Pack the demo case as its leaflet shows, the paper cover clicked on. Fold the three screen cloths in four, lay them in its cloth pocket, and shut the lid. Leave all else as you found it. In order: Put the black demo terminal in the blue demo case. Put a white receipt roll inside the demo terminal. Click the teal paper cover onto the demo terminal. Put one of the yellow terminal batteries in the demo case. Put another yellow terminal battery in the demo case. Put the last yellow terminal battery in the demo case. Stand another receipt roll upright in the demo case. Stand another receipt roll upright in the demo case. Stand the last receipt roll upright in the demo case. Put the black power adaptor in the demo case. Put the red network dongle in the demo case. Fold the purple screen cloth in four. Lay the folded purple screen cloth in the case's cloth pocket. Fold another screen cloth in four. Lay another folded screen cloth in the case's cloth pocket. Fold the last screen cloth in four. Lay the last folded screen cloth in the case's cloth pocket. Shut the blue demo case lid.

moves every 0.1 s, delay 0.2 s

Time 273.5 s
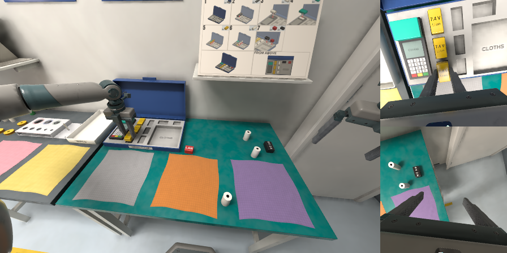C540 R629583326509599514586500448128e666542248 L418621380500600500599500489035e363538316 E506540

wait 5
L500501499
L500503499
L500505499
L499504499
L499503499
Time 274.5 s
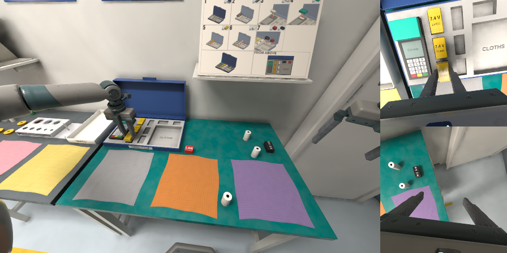C540 R629583326509599514586500448128e666542248 L418622380500600500599500489035e363538317 E506540

L500503499
L500504499
L500503499
L500502499
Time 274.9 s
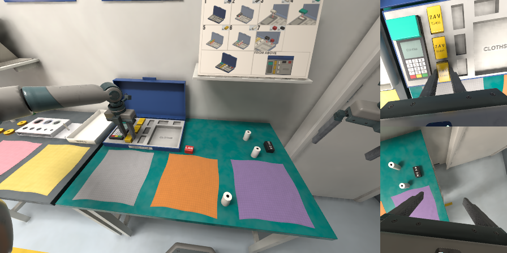C540 R629583326509599514586500448128e666542248 L418624380500600500599500489035e363539317 E506540

hold
hold
hold
L500499499500500500510
L499499499500500500509
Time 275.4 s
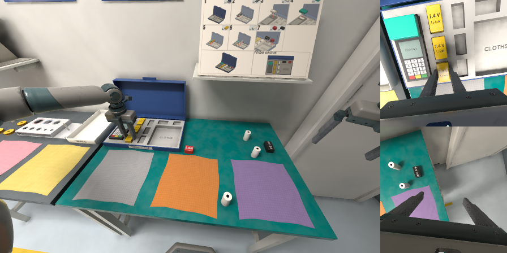C540 R629583326509599514586500448128e666542248 L418624380500600500599500489035e363539317 E506540

hold
hold
hold
hold
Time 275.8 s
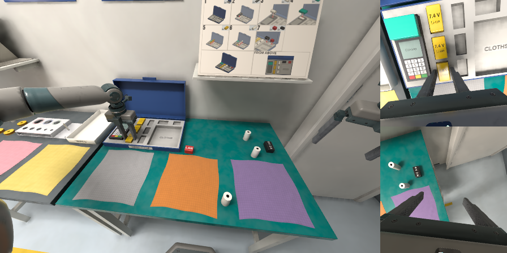C540 R629583326509599514586500448128e666542248 L418624380500600500599500489044e363539317 E506540

hold
L500489498
L500479496
L502472494
L506473492500501499512
L522480492502506497500e503490501
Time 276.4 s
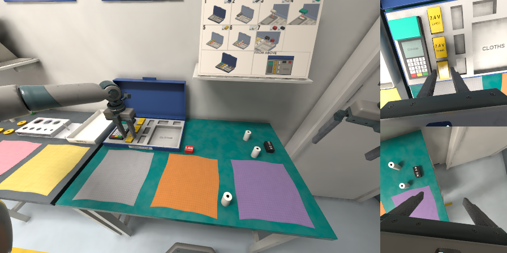C540 R629583326509599514586500448128e666542248 L418619379500600500599500489044e363537316 E506540

L539488491504512495500e507493506
L553494489505516494500e511497511
L558496489506518493500e513499513
L560497488506518493500e515500515
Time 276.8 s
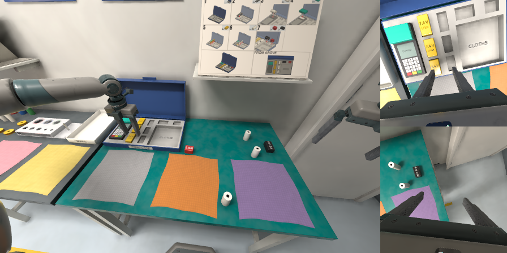C540 R629583327509599514586500448128e666542248 L430613376505600504597496477056e364535317 E506540

L560497488505518492500e516501516
L560496488505518492500e519501518
L560496488505518492500e520501518
L561496488506518492500e522502519
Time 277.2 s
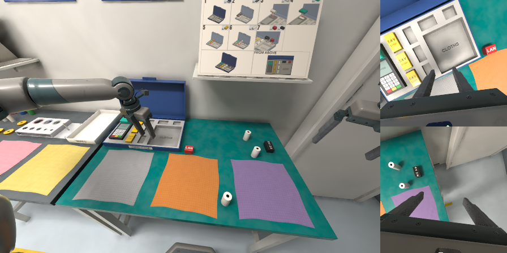C540 R629583327509599514586500448128e665542248 L452613372515598509589490455056e370534322 E506540

L561496488506517492500e523502519
L560496487506517492500
L560496488506518492500
L560496488505518492500
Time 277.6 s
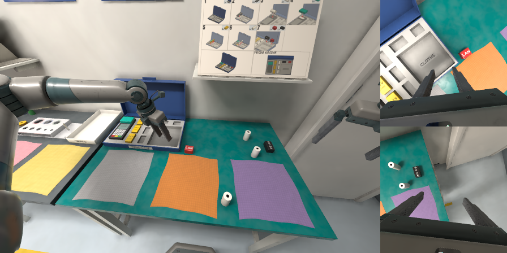C540 R629583326509599514586500448128e665542248 L474611368526596511576487436056e378534329 E506540

L559497488505518492500e530506520
L558498489506517492500
L558499490506517492500
L557500491505516493500
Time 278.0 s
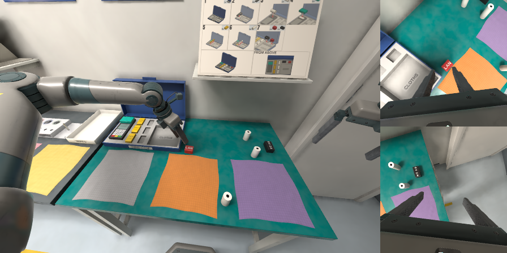C540 R629583326509599514586500448128e665542248 L496610364537592510558486420056e389536337 E506540

L557500492505515493500e537509518
L555501493505514494500
L555501494505513494500
L554502494504513494500
